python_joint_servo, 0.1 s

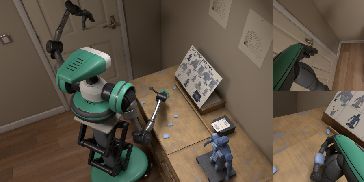R joints -17 24 10 120 38 -59 19, 409 -256 104, 8 41 -91, 99 -15 2, 15, tips 17 26 107, 18 67 107, 7 45 65, -10 42 58, -21 41 53. L joints 106 57 -46 96 79 -115 32, 431 305 629, 0 0 -100, -100 0 0, 96, tips 15 12 123, 21 -106 124, 4 -106 125, -13 -107 122, -28 -104 102. Torso joints 330. Base. Camera -758 -822 1633, 56 37 -74, 47 -88 -9
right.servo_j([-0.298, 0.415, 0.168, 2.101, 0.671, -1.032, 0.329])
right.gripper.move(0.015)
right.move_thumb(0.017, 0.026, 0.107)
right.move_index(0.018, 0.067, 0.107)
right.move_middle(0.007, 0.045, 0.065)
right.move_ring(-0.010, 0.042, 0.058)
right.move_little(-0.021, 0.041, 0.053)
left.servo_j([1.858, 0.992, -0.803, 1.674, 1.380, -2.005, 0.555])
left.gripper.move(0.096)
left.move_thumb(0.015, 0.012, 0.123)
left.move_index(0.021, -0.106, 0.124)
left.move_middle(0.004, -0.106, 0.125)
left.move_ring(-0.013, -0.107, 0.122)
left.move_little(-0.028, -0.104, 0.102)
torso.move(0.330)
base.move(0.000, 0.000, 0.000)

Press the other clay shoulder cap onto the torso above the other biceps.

right.servo_j([-0.323, 0.441, 0.239, 2.108, 0.769, -1.036, 0.306])
right.gripper.move(0.000)
right.move_thumb(0.017, 0.031, 0.105)
right.move_index(0.018, 0.062, 0.105)
right.move_middle(0.007, 0.045, 0.064)
right.move_ring(-0.010, 0.043, 0.057)
right.move_little(-0.021, 0.042, 0.052)
left.servo_j([1.858, 0.992, -0.803, 1.673, 1.378, -2.005, 0.554])
